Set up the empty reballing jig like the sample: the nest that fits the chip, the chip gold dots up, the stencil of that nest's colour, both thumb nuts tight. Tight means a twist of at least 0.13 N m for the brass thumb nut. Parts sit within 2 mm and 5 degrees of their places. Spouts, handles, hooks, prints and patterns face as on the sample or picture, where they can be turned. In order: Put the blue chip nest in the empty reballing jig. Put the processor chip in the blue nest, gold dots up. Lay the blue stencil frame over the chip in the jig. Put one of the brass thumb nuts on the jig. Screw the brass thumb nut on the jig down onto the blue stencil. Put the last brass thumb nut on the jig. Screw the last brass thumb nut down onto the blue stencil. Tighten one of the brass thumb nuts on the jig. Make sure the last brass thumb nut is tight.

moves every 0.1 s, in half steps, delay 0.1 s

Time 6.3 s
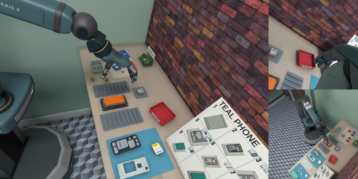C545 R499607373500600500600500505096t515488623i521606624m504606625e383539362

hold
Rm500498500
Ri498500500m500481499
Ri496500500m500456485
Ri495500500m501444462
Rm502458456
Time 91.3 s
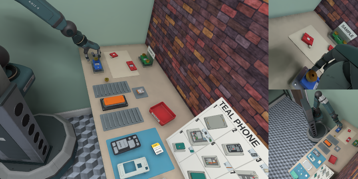C545 R460650455501600500591499542028t515519625i515581625m507543574e374540412

R521500511i500490500
R517500511i500492500
Ri500498500
Ri500502500
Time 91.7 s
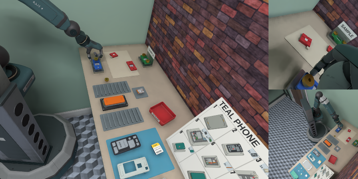C545 R463650457500600500591500542023t515519625i515571625m507543574e377541413

Ri500504500
R500498500t500502500i501500500
R500480500i500499500
R503464495
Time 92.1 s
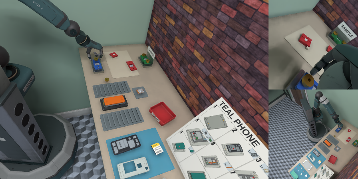C545 R463649457500600500591500542023t515520625i515573625m507543574e376541412

R515460474496502498500
R529466452495506497500
R541480433493508496500
R545494424490508497500
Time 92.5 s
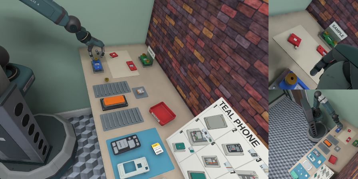C545 R469642448502600497592499538022t515520625i515573625m507543574e374540410

R548500419490508497500
R549502417490508497500
R548504419491508495500
R542510427491506495500
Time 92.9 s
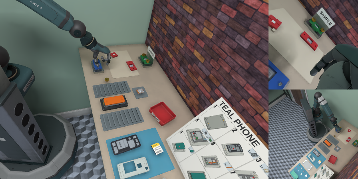C545 R478642433503600491594500534022t515520625i515573625m507543574e377541409

R530526446492504498500
R518540464
R510540480
R504534493
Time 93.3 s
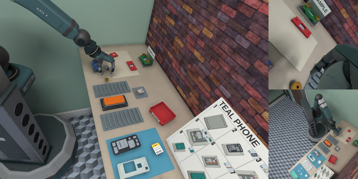C545 R484649423504599487595500531022t515521625i515573625m507543574e386543408

R499518497
hold
R498500499
R500500500
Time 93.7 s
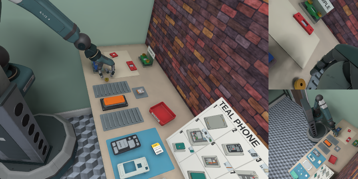C545 R483651423504599487595500531022t515521625i515573625m507543574e387543409

R500502500
R500514500
R500528500
R502530501
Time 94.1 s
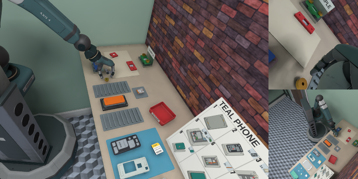C545 R484654423504599487595500531022t515521625i515573625m507543574e389544409

R500526500
R500514500
hold
hold
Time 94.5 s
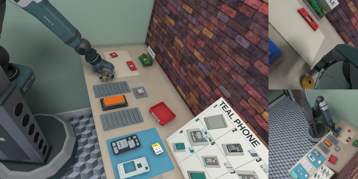C545 R484658423504599487595500531022t515521625i515573625m507543574e392545409

Rt500506500i500495500
R500500500
Rt500506500i500495500
Rt500505500i500495500
Rt500505500i500495500
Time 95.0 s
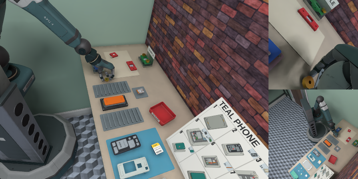C545 R484658423504599487595500531015t515526625i515568625m507543574e392545409

Rt500505500i500495500
Rt500501500i500499500
Rt500506498i501494498m500500499
Rt501511497i502490497m500500497
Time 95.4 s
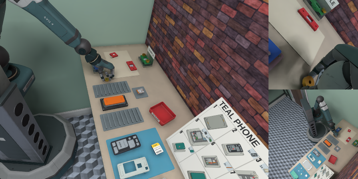C545 R484658423504599487595500531010t515529625i515565626m507543574e392545409

Rt501514496i502487496
Rt501513496m500500497
Rt501513496i502487496m500500497
Rm500500497
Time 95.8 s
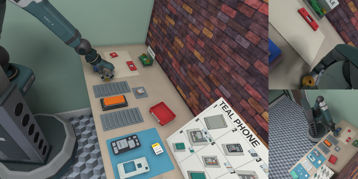C545 R484658423504599487595500531008t515530624i515564625m507544570e392545409

Rm500500497
hold
R500498500m500500497
R500486500
R500472500m500500497
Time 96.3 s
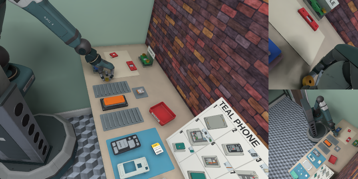C545 R484658423504599487595500531008t515530624i516564625m507544566e391545409

R497454501
R495442506500498500500
R479444528500492500500m500501498
R461456550500488500500
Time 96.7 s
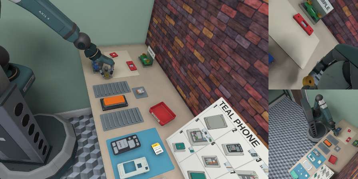C545 R483648424505599487595500532008t515530624i516564625m507544564e383542409

R454476560500484500500
R454492560500484500500
R460502556500486500500
R467506548502488501500
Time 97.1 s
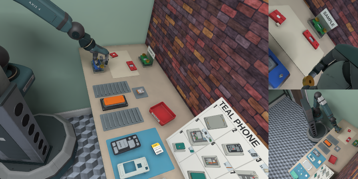C545 R473643436507599487590499543009t515530624i516564625m507545562e375540409

R477514531502492501500
R486520518
R495514509500498500500
hold
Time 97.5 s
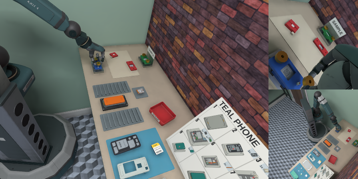C545 R469646441507599488588499547009t515530624i516564625m507545562e375540410

hold
hold
R499502502501500498500
R497504501500498496500
R498508499
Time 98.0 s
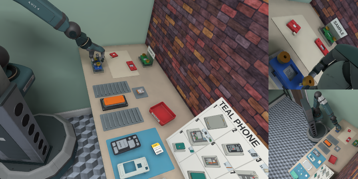C545 R469647442508599488588498548009t515530624i516564625m507545562e375540410

R498512499t502512496
R500514500
R500514500
R500508500
